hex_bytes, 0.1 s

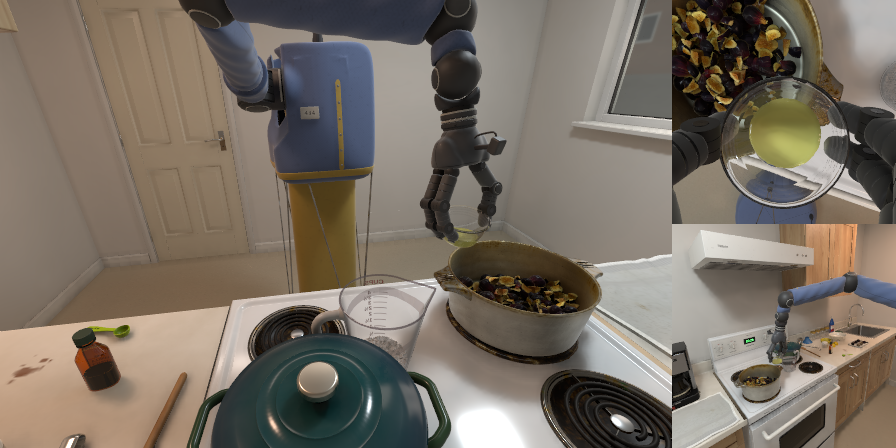R 237 253 545, 12 98 -17, -91 5 -40, 72, tips 0 -49 176, 15 45 178, -15 46 178. Camera 464, -1 41 91, 100 4 0

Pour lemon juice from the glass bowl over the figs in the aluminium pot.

8466FF84E83E72F8209F7800800800800800800800800800
